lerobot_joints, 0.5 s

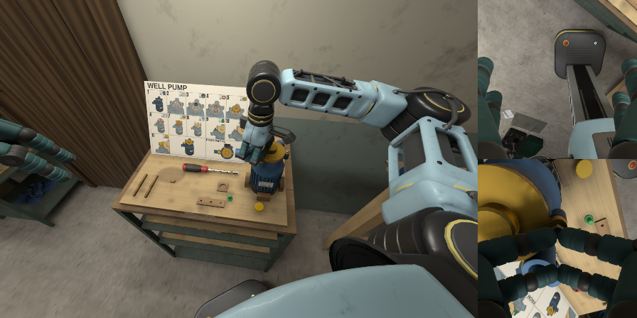R joints 93 60 -84 119 95 -97 -64, 413 -217 1011, 0 -1 -100, -55 84 0, 0, tips 19 -8 109, 19 9 109, -19 6 108, -19 -6 108. L joints 152 49 -116 109 -46 101 -35, 362 196 1205, 0 0 -100, 0 -100 0, 112, tips 19 66 131, 19 -66 131, -19 -66 131, -19 66 131. Torso joints 692. Base. Head -24 49. Camera 124 -32 1389, 60 -27 -75, -41 -91 0
{"right_j1.pos": 93.2, "right_j2.pos": 60.1, "right_j3.pos": -83.9, "right_j4.pos": 118.6, "right_j5.pos": 95.5, "right_j6.pos": -97.3, "right_j7.pos": -64.1, "right_grip.pos": 0, "right_thumb_x.pos": 18.6, "right_thumb_y.pos": -8.0, "right_thumb_z.pos": 109.1, "right_index_x.pos": 18.6, "right_index_y.pos": 8.5, "right_index_z.pos": 109.1, "right_middle_x.pos": -18.6, "right_middle_y.pos": 6.0, "right_middle_z.pos": 107.6, "right_ring_x.pos": -18.6, "right_ring_y.pos": -5.7, "right_ring_z.pos": 107.8, "left_j1.pos": 152.4, "left_j2.pos": 49.0, "left_j3.pos": -115.9, "left_j4.pos": 109.2, "left_j5.pos": -46.2, "left_j6.pos": 100.7, "left_j7.pos": -34.9, "left_grip.pos": 100, "left_thumb_x.pos": 18.6, "left_thumb_y.pos": 66.1, "left_thumb_z.pos": 131.0, "left_index_x.pos": 18.6, "left_index_y.pos": -66.1, "left_index_z.pos": 131.0, "left_middle_x.pos": -18.6, "left_middle_y.pos": -66.1, "left_middle_z.pos": 131.0, "left_ring_x.pos": -18.6, "left_ring_y.pos": 66.2, "left_ring_z.pos": 131.0, "t1.pos": 691.9, "forward.pos": 0.0, "left.pos": 0.0, "turn_left.pos": 0.0, "pan.pos": -24.1, "tilt.pos": 48.7}

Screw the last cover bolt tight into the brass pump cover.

{"right_j1.pos": 93.7, "right_j2.pos": 61.3, "right_j3.pos": -84.9, "right_j4.pos": 118.0, "right_j5.pos": 95.1, "right_j6.pos": -96.7, "right_j7.pos": -37.6, "right_grip.pos": 0, "right_thumb_x.pos": 18.6, "right_thumb_y.pos": -2.0, "right_thumb_z.pos": 105.1, "right_index_x.pos": 18.6, "right_index_y.pos": -1.5, "right_index_z.pos": 101.2, "right_middle_x.pos": -18.6, "right_middle_y.pos": -1.1, "right_middle_z.pos": 102.4, "right_ring_x.pos": -18.6, "right_ring_y.pos": 1.4, "right_ring_z.pos": 102.6, "left_j1.pos": 152.3, "left_j2.pos": 49.1, "left_j3.pos": -116.0, "left_j4.pos": 109.3, "left_j5.pos": -46.3, "left_j6.pos": 100.5, "left_j7.pos": -34.9, "left_grip.pos": 100, "left_thumb_x.pos": 18.6, "left_thumb_y.pos": 66.1, "left_thumb_z.pos": 131.0, "left_index_x.pos": 18.6, "left_index_y.pos": -66.1, "left_index_z.pos": 131.0, "left_middle_x.pos": -18.6, "left_middle_y.pos": -66.1, "left_middle_z.pos": 131.0, "left_ring_x.pos": -18.6, "left_ring_y.pos": 66.2, "left_ring_z.pos": 131.0, "t1.pos": 693.3, "forward.pos": 0.1, "left.pos": 0.1, "turn_left.pos": 0.0, "pan.pos": -24.1, "tilt.pos": 48.7}
